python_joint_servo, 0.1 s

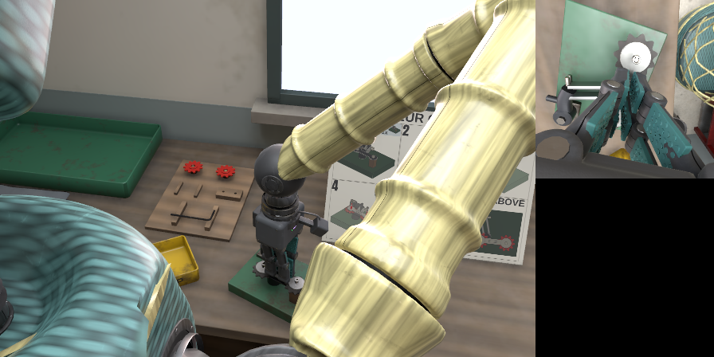R joints 126 31 31 129 -84 -43 14, 553 -156 95, 0 0 -100, -91 42 0, 4. Torso joints 662. Camera -182 -251 897, 77 12 -62, 15 -99 -1
arm.servo_j([2.207, 0.539, 0.545, 2.248, -1.471, -0.750, 0.242])
arm.gripper.move(0.004)
torso.move(0.662)

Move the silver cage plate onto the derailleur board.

arm.servo_j([2.210, 0.539, 0.545, 2.250, -1.469, -0.751, 0.243])
arm.gripper.move(0.000)
